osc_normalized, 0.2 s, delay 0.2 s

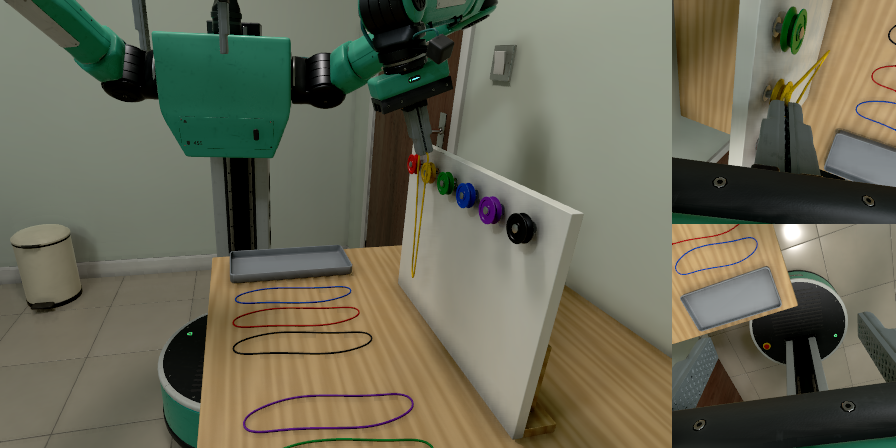R 501 -3 1250, 0 0 -100, 0 -100 0, 110. L 599 372 1116, -5 34 -94, 13 -93 -34, 1. Camera 1243 168 1241, -92 10 -37, 9 99 4

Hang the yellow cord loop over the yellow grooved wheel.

[0.000, 0.000, 0.000, 0.000, 0.000, 0.000, -1.00, -0.034, 0.016, -0.013, 0.000, 0.000, 0.000, 1.00]
